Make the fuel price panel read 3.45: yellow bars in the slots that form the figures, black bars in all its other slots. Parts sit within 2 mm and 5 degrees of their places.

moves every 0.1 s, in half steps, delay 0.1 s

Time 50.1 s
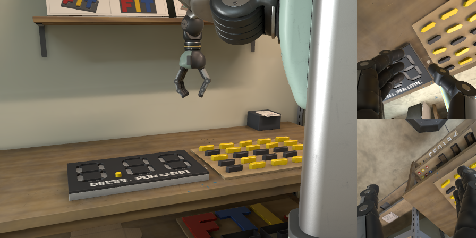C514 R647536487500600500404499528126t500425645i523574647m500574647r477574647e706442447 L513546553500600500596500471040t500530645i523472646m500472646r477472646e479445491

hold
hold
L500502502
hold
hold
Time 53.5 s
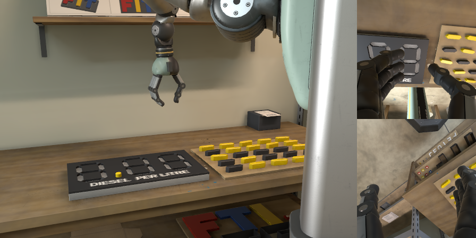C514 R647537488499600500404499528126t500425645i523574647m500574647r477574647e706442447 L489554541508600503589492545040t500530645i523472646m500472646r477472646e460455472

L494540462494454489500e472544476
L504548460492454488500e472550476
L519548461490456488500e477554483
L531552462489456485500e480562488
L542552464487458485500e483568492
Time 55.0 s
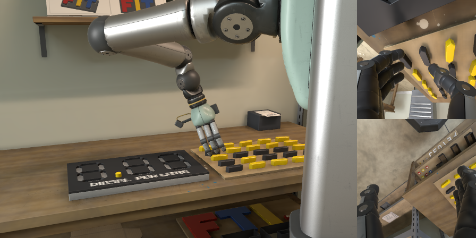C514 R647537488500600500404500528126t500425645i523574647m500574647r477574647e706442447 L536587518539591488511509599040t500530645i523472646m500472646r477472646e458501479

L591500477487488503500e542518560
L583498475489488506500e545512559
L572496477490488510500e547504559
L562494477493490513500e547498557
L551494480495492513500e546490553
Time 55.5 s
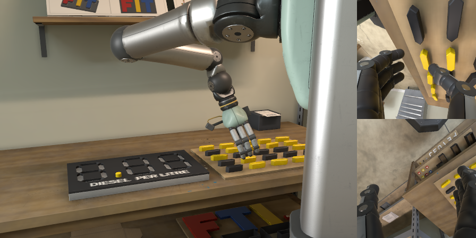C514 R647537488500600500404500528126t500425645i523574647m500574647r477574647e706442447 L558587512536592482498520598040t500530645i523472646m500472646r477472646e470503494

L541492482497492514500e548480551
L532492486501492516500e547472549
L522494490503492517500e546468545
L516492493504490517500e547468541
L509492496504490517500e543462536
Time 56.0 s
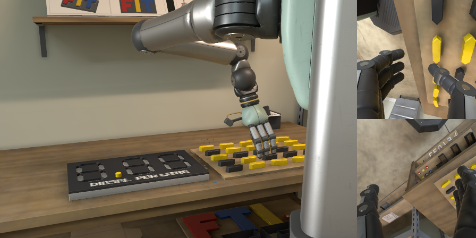C514 R647537488500600500404500528126t500425645i523574647m500574647r477574647e706442447 L567586509524596483487520597040t500530645i523472646m500472646r477472646e482496506

L502492498507490516500e542460532
L498492502507492516500e539466527
L495492503507492516500e534464522
L491492506507490514500e531466517
L490492508510492512500e532466515
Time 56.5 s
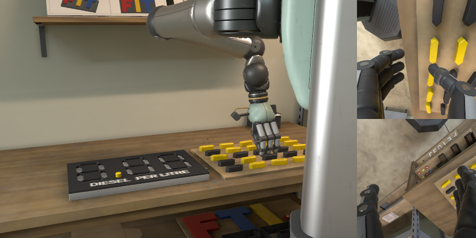C514 R647537488500600500404499528126t500425645i523574647m500574647r477574647e706442447 L566584510509599492475511596040t500530645i523472646m500472646r477472646e492486513

L490492508510492510500e528468512
L490492508508494510500e520472510
L489492506507494508500e519480506
L491494504505496507500e519484506
L493496505503496505500e511482504
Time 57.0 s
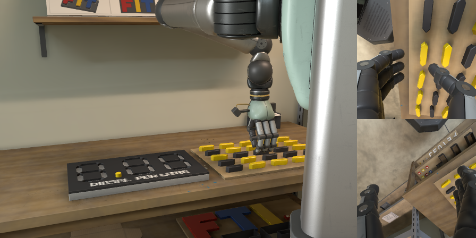C514 R647537488499600500404499528126t500425645i523574647m500574647r477574647e706442447 L563583512502600498469502595040t500530645i523472646m500472646r477472646e497479515

L495496503503498503500
hold
hold
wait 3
L498500500
hold
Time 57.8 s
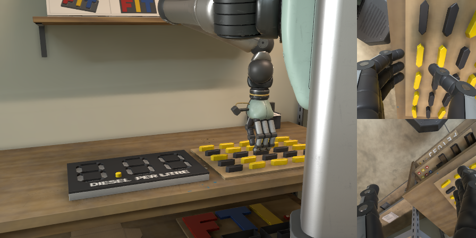C514 R647537488499600500404499528126t500425645i523574647m500574647r477574647e706442447 L563582513500600500468500595040t500530645i523472646m500472646r477472646e498477515

hold
hold
L507528506500498500500t500497500i500503500m500503500r500503500
L512558511t500494500i500506500m500506500r500506500
L512564511500498502500t500491500i500509500m500509500r500509500
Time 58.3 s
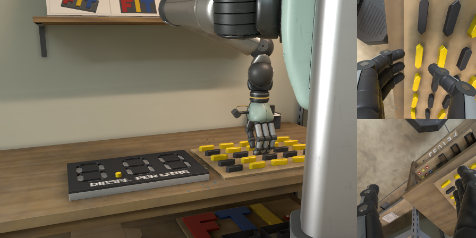C514 R647537487500600500404499528126t500425645i523574647m500574647r477574647e706442447 L564589514500600500467500595036t500528645i523474646m500474646r477474646e500481517

L508552510t500489500i500511500m500511500r500511500
L503538503500498500500t500489500i500512500m500512500r500512500
L500524498t500499500i500501500m500501500r500501500
L498510498t500496498i500502499m500502499r500502499
Lt500500501i500502500m500502500r500502500
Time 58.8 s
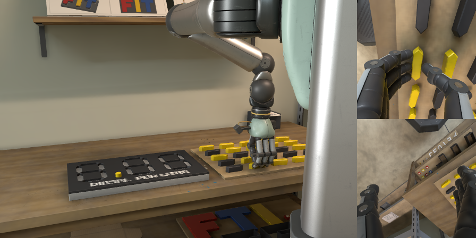C514 R647537487500600500404499528126t500425645i523574647m500574647r477574647e706442447 L565598516499600499466500594017t500518645i523484646m500484646r477484646e503487518

L500500498t500501500i500504500m500504500r500504500
L500496498
L498476498t500499500i500499500m500499500r500499500
L490454498t500494498i500501499m500501499r500501499e487466495
Re500502502 L467444499t500491497i500503499m500503499r500503499e463462484
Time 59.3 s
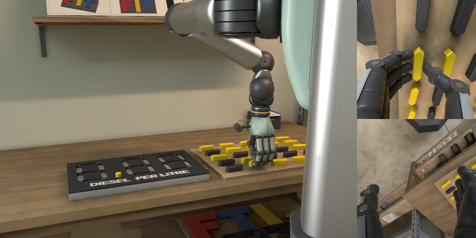C514 R647537488499600500404499528126t500425645i523574647m500574647r477574647e706441448 L564594516500600500466500594015t500518645i523486646m500486646r477486646e501484517

L441446498t500490497e435468468
L415458498t500492497i500504498m500505498r500504498e412478453
L396468500i500505498r500505498
L388486498
L388496499
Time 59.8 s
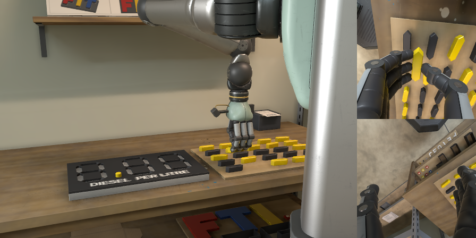C514 R647537487499600500404499528126t500425645i523574647m500574647r477574647e706442447 L541584516500600500466500594012t500516644i523487646m500486646r477486646e477479503

L392498499
L390498499
L390498499
L390498499
L392498499
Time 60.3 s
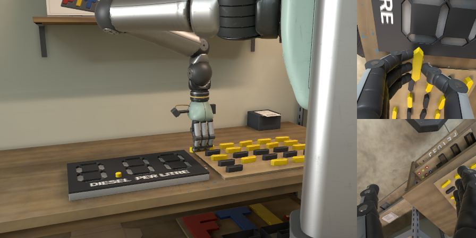C514 R647537488499600500404499528126t500425645i523574647m500574647r477574647e706442447 L511584516500600500466501594012t500516644i523487646m500486646r477486646e456486477

L392498499
L394498500
L394498500
L394498498e483504445
L392498497500502502500e489496457
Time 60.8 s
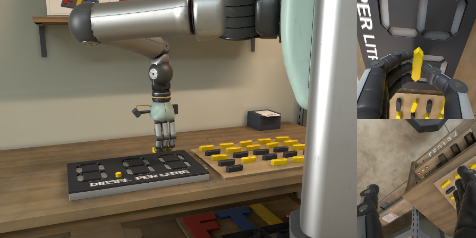C514 R647537488500600500404499528126t500425645i523574647m500574647r477574647e706442447 L481584517500600500466500594012t500516644i523487646m500486646r477486646e448491456

L392498497e491488465
L394498500e493482474
L394498500e497486485
L390498499e498496489
L390498499e498496498
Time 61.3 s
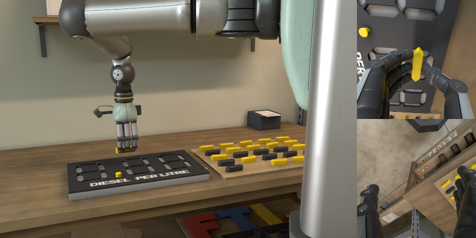C514 R647537488500600500404499528126t500425645i523574647m500574647r477574647e706442447 L450584517500600499467500594012t500516644i523487646m500486646r477486646e447488449

L398498499e501492506
L418496499
L445498498
L474498498
hold
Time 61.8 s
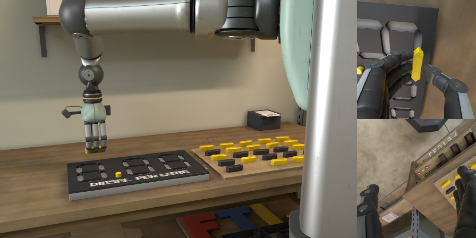C514 R646537488500600500404500528126t500425645i523574647m500574647r477574647e706442447 L431584517500600500467500594012t500516644i523487646m500486646r477486646e447487451

L500496498
hold
L498500498
L490516492500498500500
L481532486
L483534486500498500500
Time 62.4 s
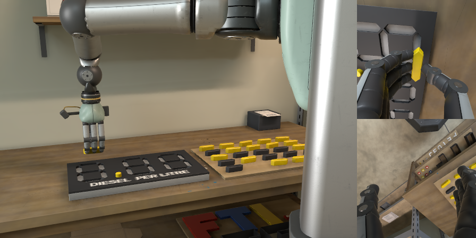C514 R647537488500600500404499528126t500425645i523574647m500574647r477574647e706442447 L429587516499600499466500594012t500516644i523487646m500486646r477486646e447487451

L490524492
L497516495
L500514498
L502512498
L500508498
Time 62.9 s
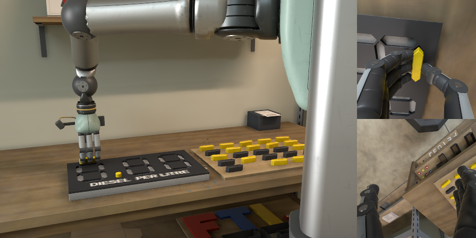C514 R647537488500600500404499528126t500425645i523574647m500574647r477574647e706442447 L427594515499600499466500594012t500516644i523487646m500486646r477486646e448488453

L499504496
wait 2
Lt500494498i500503499m500504499r500504499
L502498498t500498500i500501500m500501500r500501500
Lt500501500i500499500m500499500r500499500
hold
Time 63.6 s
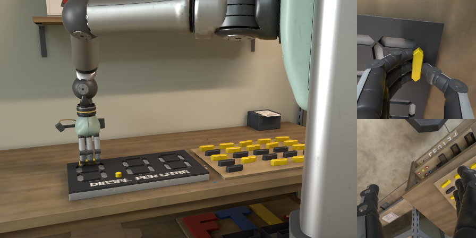C514 R647537488500600500404499528126t500425645i523574647m500574647r477574647e706442447 L427594515499600500466500594014t500517644i523485646m500485646r477485646e448488453

Lt500501500i500499500m500499500r500499500
Lt500501500i500499500m500499500r500499500
Lt500504500i500497500m500497500r500497500
L502494498t500509500i500493500m500493500r500491500
L505476497t500514500i500489500m500489500r500486500
L509458496t500511500i500490500m500490500r500489500
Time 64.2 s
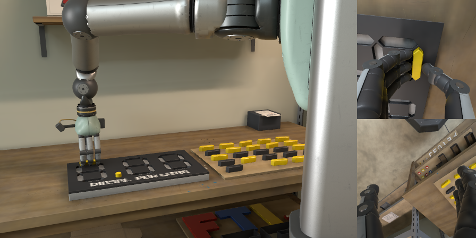C514 R646537488500600500404500528126t500425645i523574647m500574647r477574647e706442447 L427593515499600500466500594027t500524644i523479646m500479646r477478646e447487453

L531462496t500506500i500493500r500494500
L558476496
L583486493
Re497498503 L600490493500500498500e497506485
L608494490
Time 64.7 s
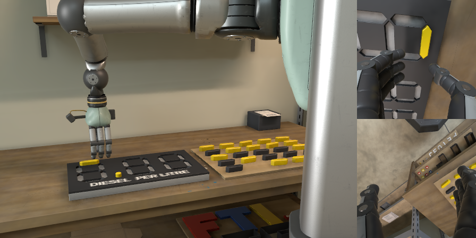C514 R647537488500600500404500528126t500425645i523574647m500574647r477574647e706442447 L441587515499600500466500594039t500530644i523473646m500473646r477472646e446487447

L606496492
L606498492500500500500
L608498492
L608498492
L606498492
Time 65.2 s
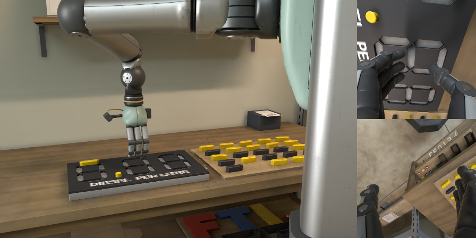C514 R647537488500600500404500528126t500425645i523574647m500574647r477574647e706442447 L470586513499600500466500594039t500530644i523473646m500473646r477472646e447487451

L608498492
L608498492500502498500
L606498492
L608498492
L608498492
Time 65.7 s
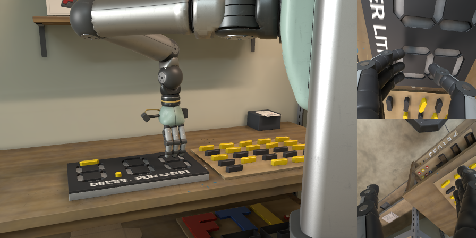C514 R647537488500600500404500528126t500425645i523574647m500574647r477574647e706442447 L500586511500600500466500594039t500530644i523473646m500472646r477472646e451489467

L608498492e540510590
L610498493e553506597
L606498494
L606508490
L604516492
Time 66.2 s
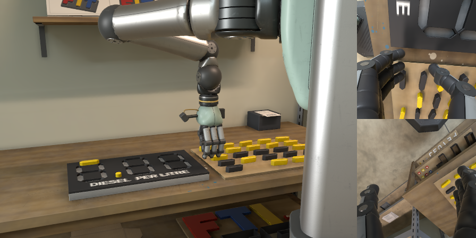C514 R647537488500600500404500528126t500425645i523574647m500574647r477574647e706442447 L529587510500600500466500594039t500530644i523473646m500472646r477472646e466491492

L585524494
L556524496
L528516494
hold
L500498498502500498500
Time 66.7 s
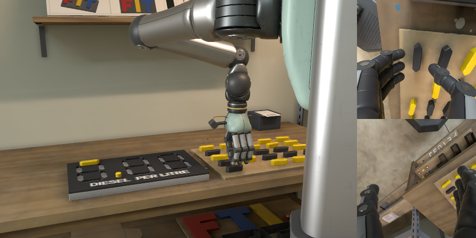C514 R647537488500600500404499528126t500425645i523574647m500574647r477574647e706442447 L545592509500600500466500594039t500530644i523473646m500472646r477472646e478496503

hold
hold
hold
hold
L498514498t500497500i500503500m500503500r500503500
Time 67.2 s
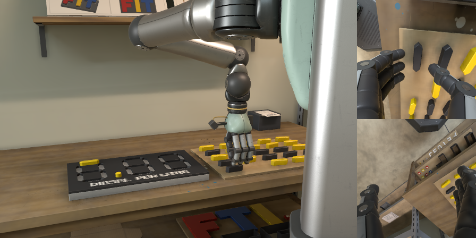C514 R647537488499600500404499528126t500425645i523574647m500574647r477574647e706442447 L545592509500600501466500594039t500530644i523473646m500472646r477472646e477495502

L497530497498500502500t500494500i500506500m500507500r500506500
L497532497t500491500i500510500m500510500r500510500e507510506
L498522500t500489500i500511500m500511500r500511500e509502506
L500510498t500489500i500512500m500512500r500511500e503502503
Lt500490500i500505500m500505500r500505500
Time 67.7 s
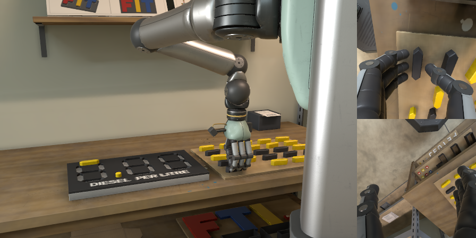C514 R647537488500600500404499528126t500425645i523574647m500574647r477574647e706442447 L544599509500600499466501594020t500521645i523482646m500483647r477482646e479498503

Lt500496500i500505500m500505500r500505500
Lt500499500i500501500m500501500r500501500
Lt500497498i500503499m500504499r500503499
L500496500t500492497i500504498m500505498r500504498
L496476499500504500500t500491496i500505498
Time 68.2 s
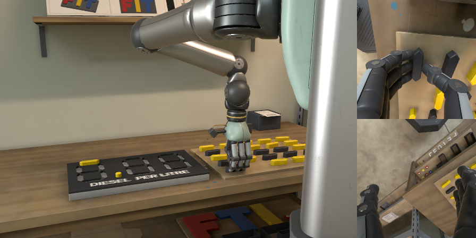C514 R647537488500600500404499528126t500425645i523574647m500574647r477574647e706442447 L544598509500600499467500594012t500517645i523487646m500487647r477487646e478498503

L490454498500510500500t500490496i500505498m500506497r500505498
L468450495500522500500m500506498
L444462492500532500500t500491497
L418472491500536500500
L400482491500536500500
